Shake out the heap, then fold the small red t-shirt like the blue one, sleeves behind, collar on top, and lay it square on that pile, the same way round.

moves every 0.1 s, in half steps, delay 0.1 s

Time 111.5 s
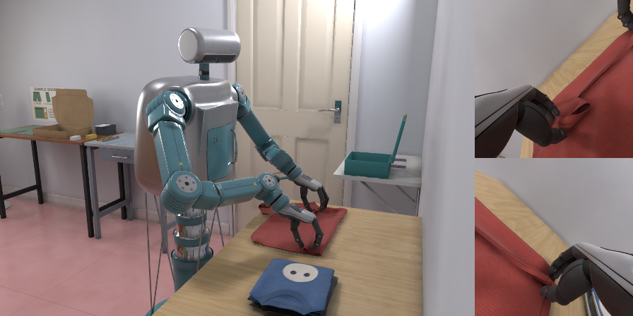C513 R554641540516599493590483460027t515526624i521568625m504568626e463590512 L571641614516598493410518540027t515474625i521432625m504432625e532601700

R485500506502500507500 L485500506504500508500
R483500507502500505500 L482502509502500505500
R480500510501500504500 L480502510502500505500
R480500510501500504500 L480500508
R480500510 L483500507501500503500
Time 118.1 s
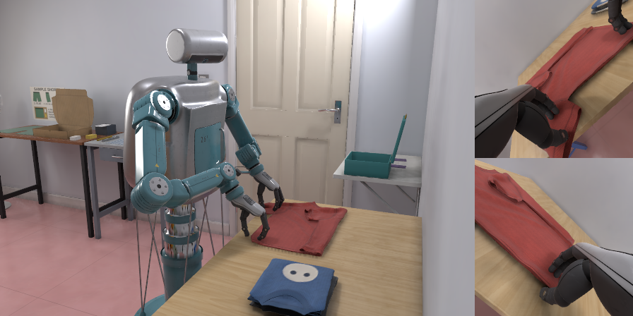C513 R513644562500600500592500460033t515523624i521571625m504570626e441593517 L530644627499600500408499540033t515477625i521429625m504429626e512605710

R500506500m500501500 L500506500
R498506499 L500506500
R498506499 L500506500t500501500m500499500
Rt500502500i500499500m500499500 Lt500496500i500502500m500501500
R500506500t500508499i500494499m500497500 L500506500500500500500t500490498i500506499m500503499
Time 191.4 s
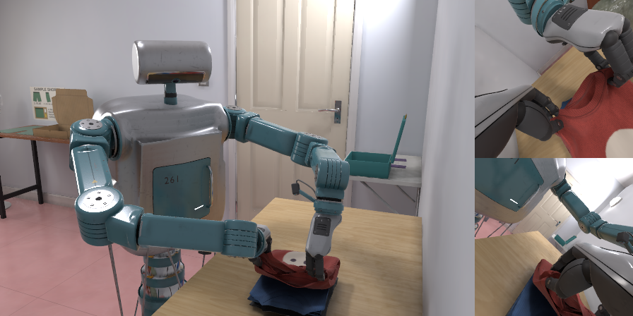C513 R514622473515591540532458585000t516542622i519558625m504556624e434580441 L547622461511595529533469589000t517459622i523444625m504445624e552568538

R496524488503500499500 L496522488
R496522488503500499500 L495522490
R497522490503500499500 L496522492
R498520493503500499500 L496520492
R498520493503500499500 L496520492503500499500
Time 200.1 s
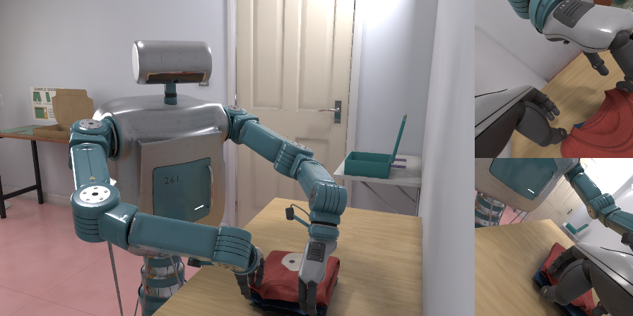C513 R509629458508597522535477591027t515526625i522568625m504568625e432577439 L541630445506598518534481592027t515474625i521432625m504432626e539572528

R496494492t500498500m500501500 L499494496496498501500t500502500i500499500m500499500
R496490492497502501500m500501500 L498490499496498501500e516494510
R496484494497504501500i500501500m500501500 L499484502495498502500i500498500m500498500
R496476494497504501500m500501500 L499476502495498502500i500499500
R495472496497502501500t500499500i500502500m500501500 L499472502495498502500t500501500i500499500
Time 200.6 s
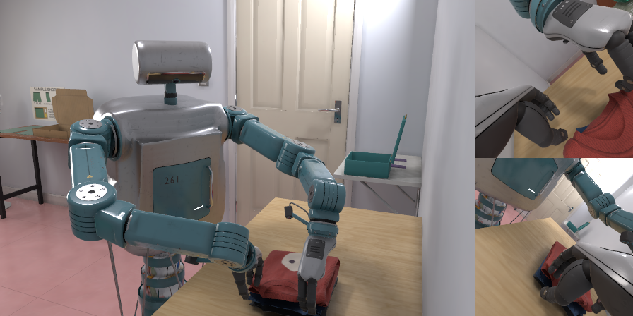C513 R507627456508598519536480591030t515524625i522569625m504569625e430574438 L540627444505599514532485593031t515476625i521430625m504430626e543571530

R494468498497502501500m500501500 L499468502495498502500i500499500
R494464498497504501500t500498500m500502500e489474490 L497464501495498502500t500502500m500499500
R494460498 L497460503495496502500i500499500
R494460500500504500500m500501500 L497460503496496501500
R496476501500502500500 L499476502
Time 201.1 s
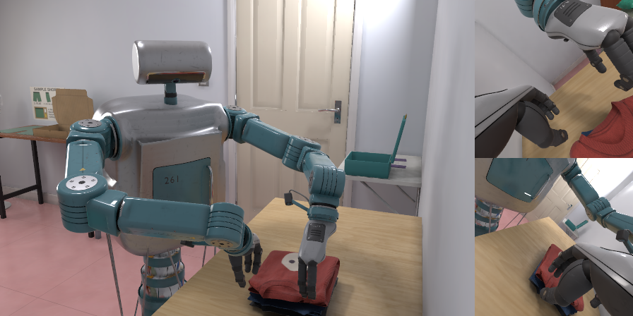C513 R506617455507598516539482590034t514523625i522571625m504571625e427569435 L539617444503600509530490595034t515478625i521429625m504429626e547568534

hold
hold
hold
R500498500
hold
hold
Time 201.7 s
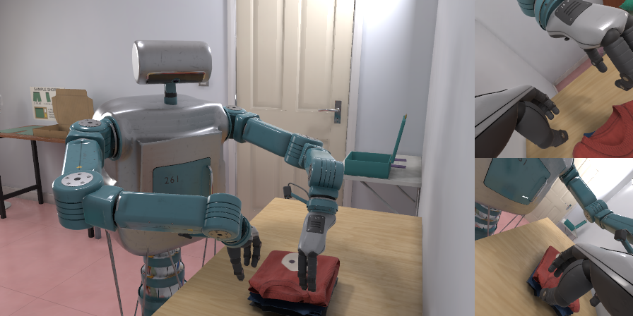C513 R506615455507598516539482590034t514522625i522571625m504572625e427568435 L539615445503600509530491595034t515478625i521429625m504429626e547567534

hold
R501500498
hold
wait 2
R498492499500504500500t501498500i500502500m500502500 L502486507497498501500t500502500i500498500m500498500
R494484498500508500500i500503500 L504470512495496502500
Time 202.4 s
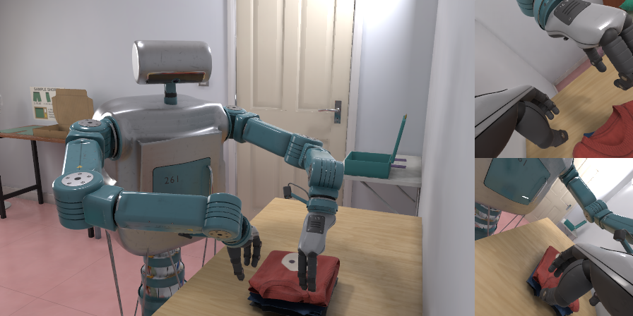C513 R506615455508598516540482590035t515522625i522571625m504572625e426568435 L539615445502600508529491595035t515478625i521429625m504428626e548567534

R492476497499510502500t500496500i500504500m500503500 L506460519493496502500t500505500i500495500m500495500
R492476497499512502500t500498500 L505460521493496502500t500501500i500498500m500499500
R492476497500512500500t500496500i499504500m500504500 L507460523493494502500t501506500i500494500m500494500
R489474496500514500500t500498500i499502500m500502500 L508458526492492504500t501502500i500499500m500499500
R489474494500514500500t500494500i500505500m500505500 L509460530490492503500t500507500i500494500m500493500e534486543
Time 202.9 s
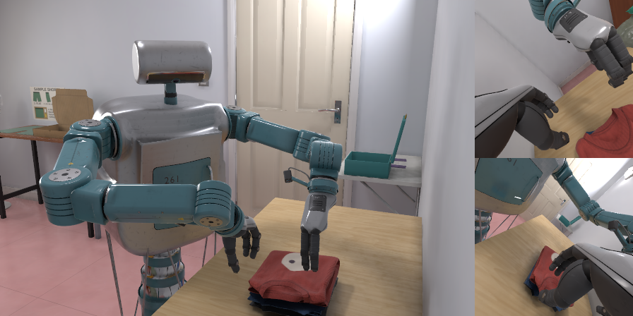C513 R504608454509598515550483585044t515518625i521576625m504576625e420565433 L541604450500600502524498597046t515483625i521423625m504423626e556565543

R489474494500516500500t500498500i500502500m500502500 L512466534490492503500t500501500i500499500m500499500
R487476494500516500500t500493500i500506500m500506500 L515474537493492502500t500506500i500494500m500494500
R486478493500516500500t500498500i500502500m500502500e468482493 L516480539496492501500t500501500i500499500m500499500
R484482492500518500500t500493500i500506500m500506500 L517484544497490501500t500507500i500493500m500494500
R484486492499518502500t500498500i500502500m500502500 L519484549499490502500t500502500i500498500m500499500
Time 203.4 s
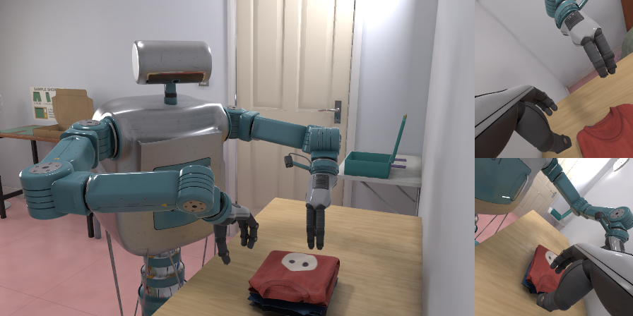C513 R500602452511599513562483577055t515512625i521582625m504582625e412561431 L545597460499600495517505598056t515488625i521418626m504418626e563564555

R482486492499518502500t500493500i500507500m500507500 L524484555499490502500t500507500i500493500m500493500
R480486491499518502500t500498500i500502500m500502500 L524486559498490499500t500502500i500498500m500498500
R477486488500520500500t500493500i500507500m500507500 L527488564498488499500t500507500i500493500m500492500
R477486488498520499500t500497500i500502500m500502500 L526488566499488502500t500503500i500497500m500497500
R477488488497520501500t500493500i500506500m500506500 L530490567499488502500t500508500i500493500m500493500
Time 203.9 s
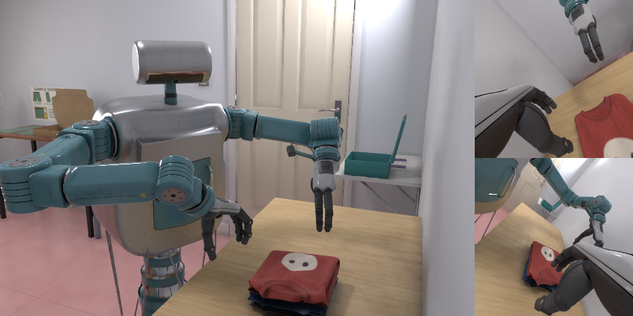C513 R495599449512599510574484565070t515505625i521589625m504589626e403559431 L551593476500600493506507600071t515496625i521410626m504410626e569563571

R475490487499520502500t501497500i500503500m500503500 L529492569498488499500t500504500i500497500m501497500
R475490487499520502500t501494500i500506500m500506500 L530492572498488499500t500506500i500494500m501494500e509490579
R474492489499520502500t500497500i500503500 L528494571499490502500t500504500e505488578
R476494490499520502500t500494500i500506500m500506500 L529496569499490502500t500505500i500495500m500494500
R479496488499520502500t500497500i500503500m500503500 L528500567500488500500t500504500i500497500
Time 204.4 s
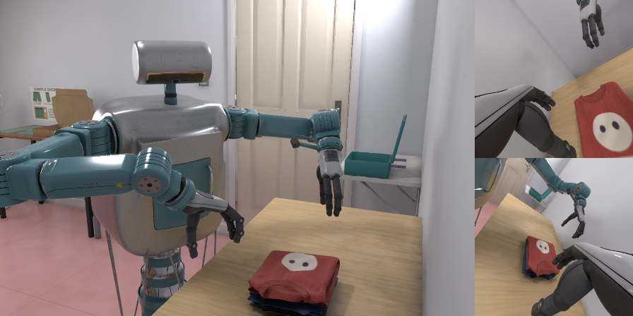C513 R488596446512599507585486550083t515498625i521596626m504596626e393557432 L558592494500600491496509600086t515504625i521402626m504403626e571562592

R479498488499520502500t500496500i500504500m500504500 L528500565500488500500i500497500
R480500491499520502500t500497500i500503500m500504500 L527500562500488500500t500502500i500497500m500497500
R482500492499520502500t500497500i500503500 L527502562500488500500
R482500490499518502500t500498500i500502500m500503500e472488507 L525504562500486500500t500502499m500497499
R482500490499518502500 L524504559500486500500
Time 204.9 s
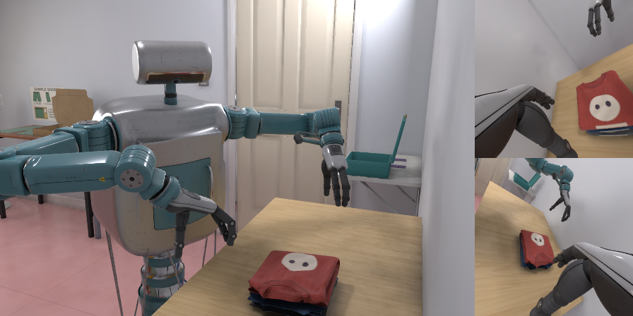C513 R483596443512599504593488534094t515492624i521602625m504601626e385555434 L566592511501600491485509598094t515507624i521398625m504398626e567560610

R484500492499518502500t500498500i500501500m500502500 L524504559500488500500t501503499i500499499m500498499
R484500492499518502500i500501500 L523506557502490501500m500499500
R486498491499518502500t500498499i500502499m501502499 L524506555502490501500i500498499m500498500
R486500491499516502500 L522508552500490500500t500501500m500499500
R487500494499514502500t500499500m500502500 L521508550500490500500
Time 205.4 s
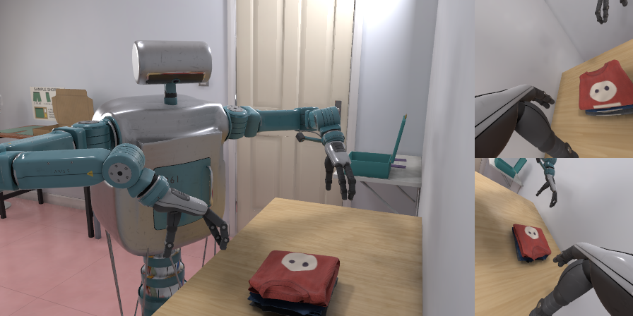C513 R479596441511599502598489519096t515490623i521601626m504604625e380553435 L571593525502600491475509596096t515510624i522396625m504396625e561556625

R487500494499514502500 L520508547500490500500t500501500i500499500m500499500
R489500494499514502500t501498500i500505499 L519508544502490501500
R489500494499514502500t500499499 L517508542500490500500t500501500i500499500m500498500
R491500495499512502500t500499500i500505499m500501500 L516510539500492500500t500501500i500499500
R491500497499510502500 L514510534500494500500
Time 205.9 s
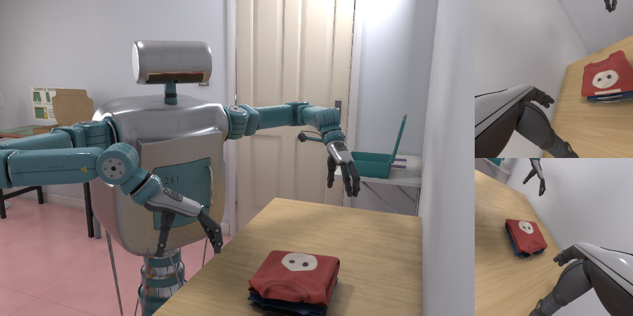C513 R476596439509600500599491507096t515488623i521605624m504606625e376553437 L576596537503600491467509594096t515511623i522395624m504394625e554552635

R493500496499510502500 L513508530502494501500
Rt500499500 L509504518
L504500506500498500500
L500500500
hold
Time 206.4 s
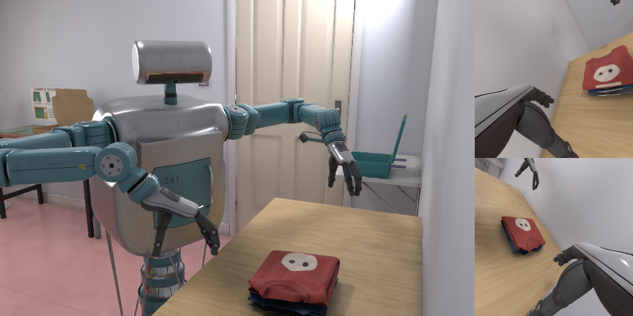C513 R475596439508600500600492502096t515488623i521604625m504606625e376553437 L578597541503600492464509593096t515512623i522394624m504394625e551551638

hold
hold
hold
R499502502
hold
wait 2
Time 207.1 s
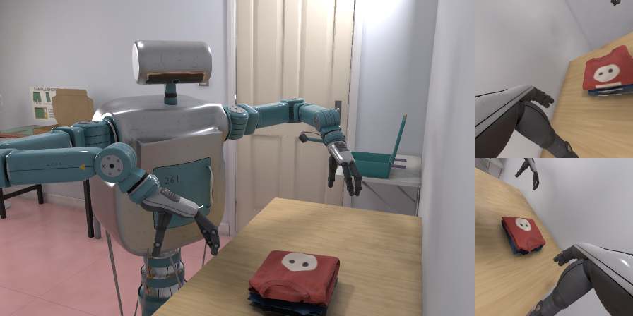C513 R475596439508600500600492502096t515488623i521604625m504606625e376553437 L578597541503600492464509593096t515512623i522394624m504394625e551551638

hold
hold
hold
hold
hold
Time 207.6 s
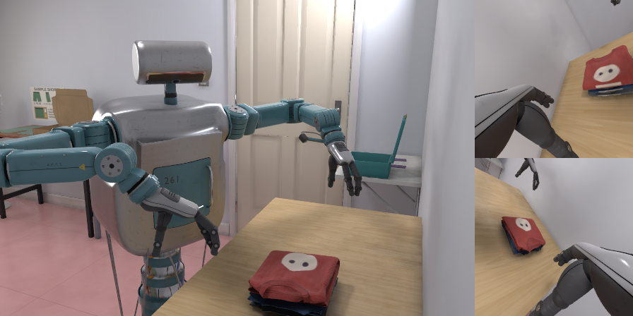C513 R475596439508600500600492502096t515488623i521604625m504606625e375553437 L578597541503600492464509593096t515512623i522394624m504394625e551551638

hold
hold
hold
hold
hold
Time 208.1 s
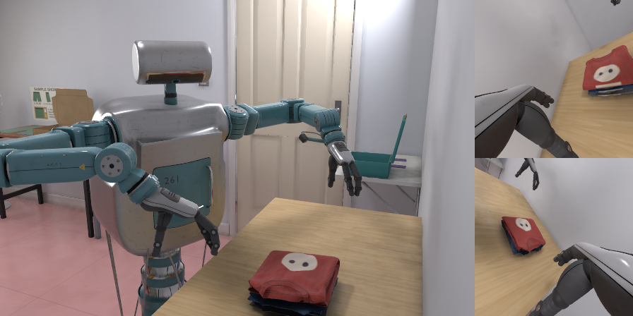C513 R475596439508600500600492502096t515488623i521604625m504606625e375553437 L578597541503600492464509593096t515512623i522394624m504394625e551551638

done
